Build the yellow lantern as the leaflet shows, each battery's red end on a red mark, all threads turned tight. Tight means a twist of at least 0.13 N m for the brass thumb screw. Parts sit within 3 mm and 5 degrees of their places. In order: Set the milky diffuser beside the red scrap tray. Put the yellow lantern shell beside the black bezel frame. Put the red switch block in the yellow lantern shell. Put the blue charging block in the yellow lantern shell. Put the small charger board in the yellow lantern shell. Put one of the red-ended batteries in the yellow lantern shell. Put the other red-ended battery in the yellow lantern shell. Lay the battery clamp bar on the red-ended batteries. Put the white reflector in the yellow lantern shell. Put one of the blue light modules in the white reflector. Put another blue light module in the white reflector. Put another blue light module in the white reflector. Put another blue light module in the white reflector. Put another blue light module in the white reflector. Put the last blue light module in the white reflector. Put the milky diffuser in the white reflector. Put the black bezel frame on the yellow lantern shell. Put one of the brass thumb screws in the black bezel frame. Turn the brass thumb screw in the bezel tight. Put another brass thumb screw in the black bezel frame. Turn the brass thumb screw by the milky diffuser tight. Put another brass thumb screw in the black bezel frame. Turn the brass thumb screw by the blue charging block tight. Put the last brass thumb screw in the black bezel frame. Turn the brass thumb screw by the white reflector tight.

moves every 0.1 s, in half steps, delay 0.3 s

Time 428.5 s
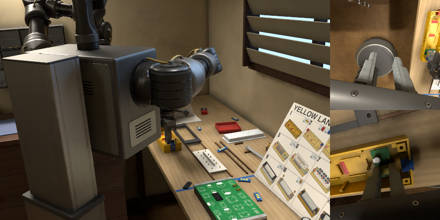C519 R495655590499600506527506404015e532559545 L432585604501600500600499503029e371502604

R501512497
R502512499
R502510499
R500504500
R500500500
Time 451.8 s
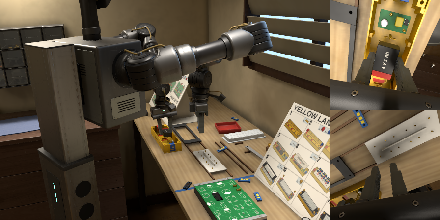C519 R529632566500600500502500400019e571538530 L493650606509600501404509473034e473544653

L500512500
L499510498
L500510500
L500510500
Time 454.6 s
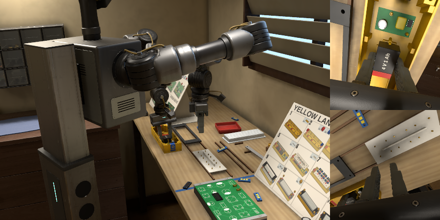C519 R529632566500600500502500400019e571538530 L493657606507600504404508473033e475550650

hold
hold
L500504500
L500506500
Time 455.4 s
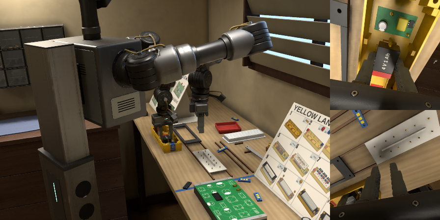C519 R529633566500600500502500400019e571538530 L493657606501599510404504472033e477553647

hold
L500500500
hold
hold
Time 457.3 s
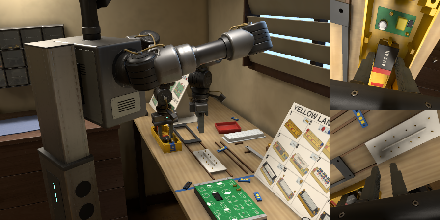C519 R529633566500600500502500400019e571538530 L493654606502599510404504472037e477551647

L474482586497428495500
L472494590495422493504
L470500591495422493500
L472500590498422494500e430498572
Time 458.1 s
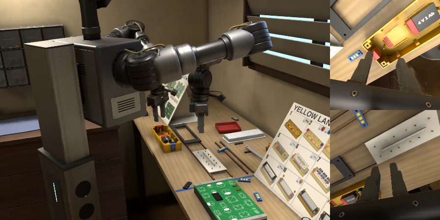C519 R529632566500600500502500400019e571538530 L484640633501600508453507412042e455540673

L472500590498422497500
L472500590498420497505
L470500591498420497500e422502539
L471500592498422497507e426502534
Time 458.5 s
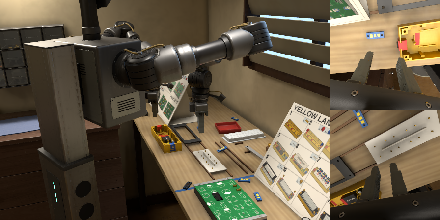C519 R529632566500600500502500400019e571538530 L479640650501600506502506400042e440542684

L473498591498422497500e432504528
L472500590498422497504e434506524
L472500590498422497500
L472500590498422497500
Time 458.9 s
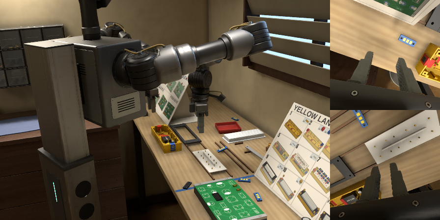C519 R529632566500600500502500400019e571538530 L475640664500600504545504411046e429542689

L471498592499420498500
L470500591497420499503
L472502590497422499500
L474506586497426499500
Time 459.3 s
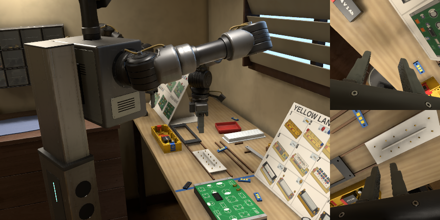C519 R529633566500600500502500400019e571538530 L469640681501600502583501444050e416544694

L477518579498432501500
L479528568500442500500
L486538543500462500500
L493538522500480500500e501520502
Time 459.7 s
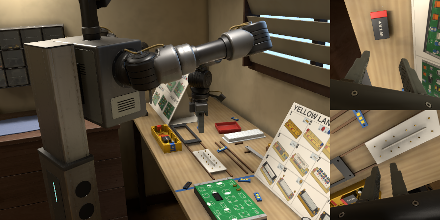C519 R529632566500600500502500400019e571538530 L464640698500600500600500492053e408547696

L497526507e506508501
hold
hold
hold
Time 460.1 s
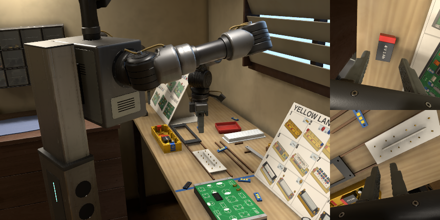C519 R529633566500600500502500400019e571538530 L461648708500600499598500521053e408552696

hold
L502518499
L502538499
L501552497500498500500
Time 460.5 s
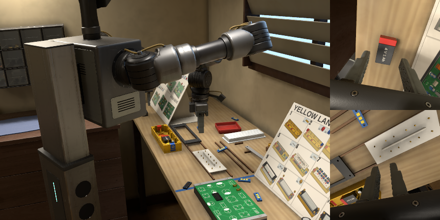C519 R529633566500600500502500400019e571538530 L461648708500600500598500521053e408551696

L500550500
L500540500
L500526500
L499512498
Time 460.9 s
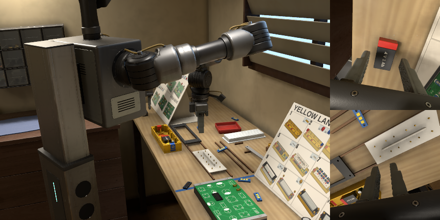C519 R529633566500600500502500400019e571538530 L461656707500600500598500522053e409556696

hold
hold
L500500500500500500460
L500500500500500500460
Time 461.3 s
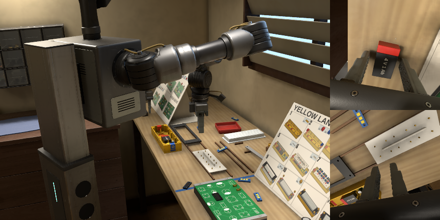C519 R529632566500600500502500400019e571538530 L461659708500600500598500522053e410559695

L500500500500500500460
L500500500500500500464
hold
hold
L500474500
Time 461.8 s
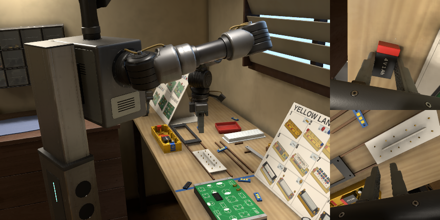C519 R529632566500600500502500400019e571538530 L461659708500600500598500522033e410559695

L501446497
L504416492
L506408477
L518422442e497450499
L529448405
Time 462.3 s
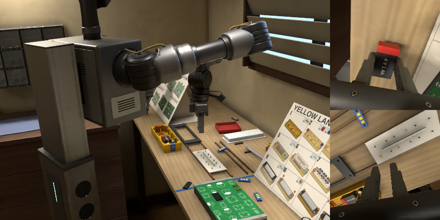C519 R529633566500600500502500400019e571538530 L461651707500600500598500522033e408554696

L539476376500498500500
L544490366e557492488
L543500361e572486482
L543500361498498501500e587484474
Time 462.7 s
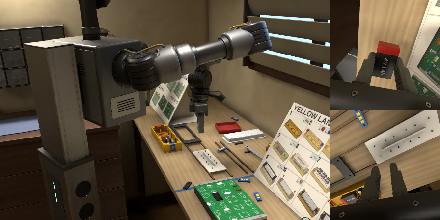C519 R529632566500600500502500400019e571538530 L465641695500600500598500522033e408548696

L542500360e595492469
L544498359498498501500e599500464
L542500360500498500500e603506456
L542502360e610512441
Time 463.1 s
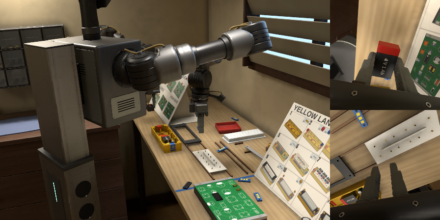C519 R529633566500600500502500400019e571538530 L473640670500600501597500524033e421546693

L543500361500498500500e614500429
L544502366e611484421
L538516382499498498500e600494419
L528534406
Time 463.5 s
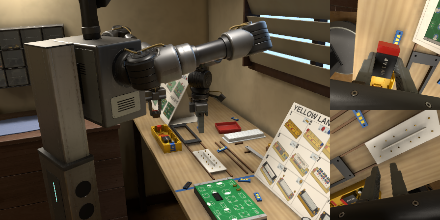C519 R529633566500600500502500400019e571538530 L482640641500600501597500525033e446547681

L515544444
L506540477498498501500
L501526497
hold
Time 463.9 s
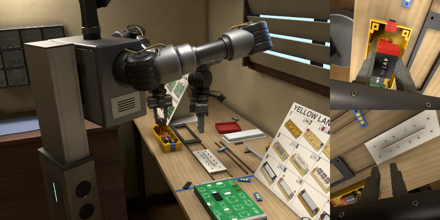C519 R529633566500600500502500400019e571538530 L488645622500600501597500526033e461548668

L500502500
hold
hold
L498502501
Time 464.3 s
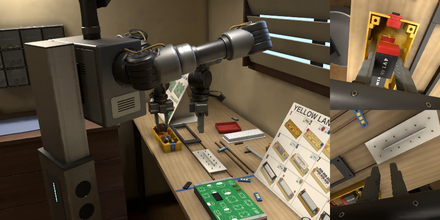C519 R529632566500600500502500400019e571538530 L488649622500600500596500527033e462551668

L499506503
L499510503
L501510502
L500510500
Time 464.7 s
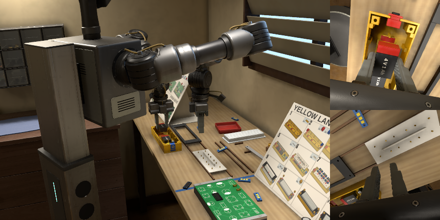C519 R529632566500600500502500400019e571538530 L488649622500600500596500527033e462552668

L500510500
L499512498
L499512498
L499512498
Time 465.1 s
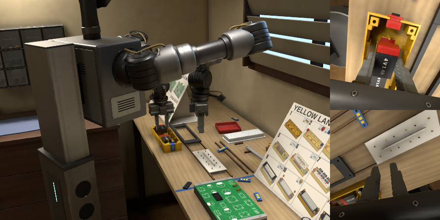C519 R529633566500600500502500400019e571538530 L488651622500600500596500527033e462554668

L500510500
L500512500
L500512500
L500510500
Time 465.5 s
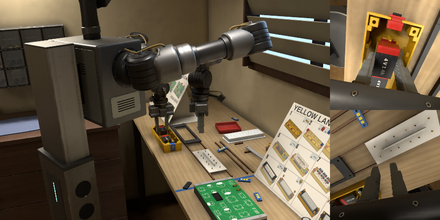C519 R529633566500600500502500400019e571538530 L488654622500600500596500527033e462556668

L500508500
L500506500
hold
hold
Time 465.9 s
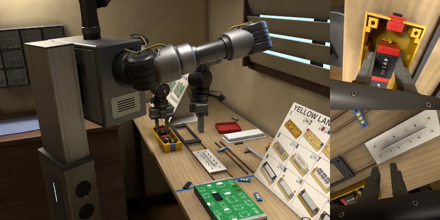C519 R529632566500600500502500400019e571538530 L488656622500600500596500527033e462557668

L500500500
L500502500
L500508500
L500510500
L500512500
L499508498
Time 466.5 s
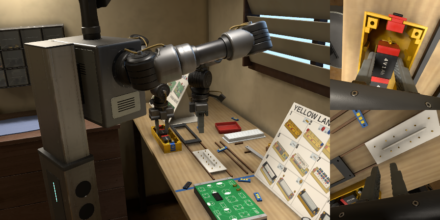C519 R529632566500600500502500400019e571538530 L488657622500600500596500527033e462558668

L499506498
L500500500
hold
hold
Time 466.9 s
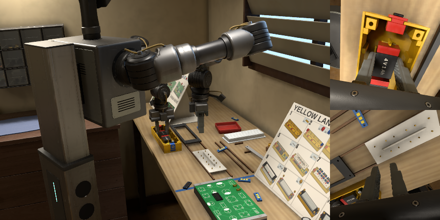C519 R529632566500600500502500400019e571538530 L488658622500600500596500527033e462559668

hold
hold
hold
L499500498500500500510
L499500498500500500504
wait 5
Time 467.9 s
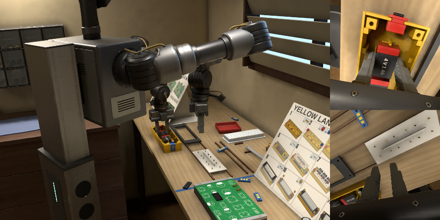C519 R529632566500600500502500400019e571538530 L488658622500600500596500527033e462559667

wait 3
R514502500500486500500 L500474500
R532504500502468499503 L498446501500502500500
R553506500502446499500 L491418508502506499500
R568508500503430498505 L480410516500512500500
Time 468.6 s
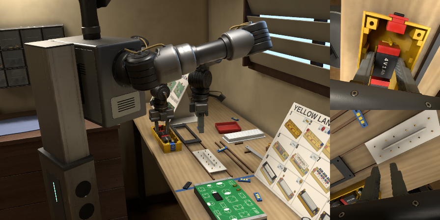C519 R530633566500600500504500400019e571538530 L488657622500600500596500527037e462559667

R578510500503420498500 L454424539500524500500
R580512501505418497500e509508443 L429450559500538500500e428450557
R582512502505416497500 L409474577500548500500e407468569
R582510502504414495504 L405486580500552500500e394478572
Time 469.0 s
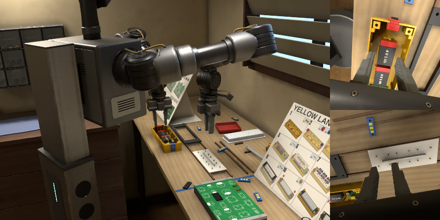C519 R539634566500600501537501407024e573539523 L486644624500600500598500522037e460549670

R580510501504414495500 L402492579498552501500e387488565
R582510499503414493500 L402494579499552503500
R582510499503416493500 L405492580501552502500
R583510501503416493504 L405492580501552502500
